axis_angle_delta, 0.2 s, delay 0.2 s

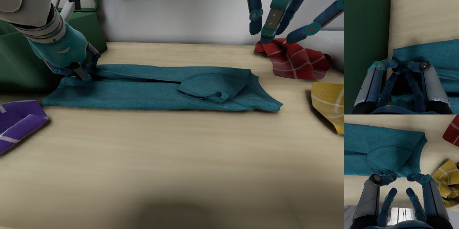R 342 -184 930, 8 -2 -100, -79 -61 -6, 34, tips 0 -24 123, 24 0 123, 0 23 123, -24 0 123. L 492 171 827, 60 14 -79, 42 -90 16, 27, tips 0 20 123, 20 0 123, 0 -20 123, -20 0 123. Base. Head -8 45. Camera 158 -11 967, 70 -10 -71, -14 -99 0

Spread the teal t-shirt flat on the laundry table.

right position: 0.0 0.0 0.0; gripper: 3.4; thumb: 0.0 0.0 0.0; index: 0.0 0.0 0.0; middle: 0.0 0.0 0.0; ring: 0.0 0.0 0.0
left position: -2.1 -0.5 2.6; rotation: 0.25 0.66 -0.71 2.9; gripper: 4.0; thumb: 0.0 0.7 0.0; index: 0.7 0.0 0.0; middle: 0.0 -0.7 0.0; ring: -0.7 0.0 0.0
base: 0.0 0.0 0.0
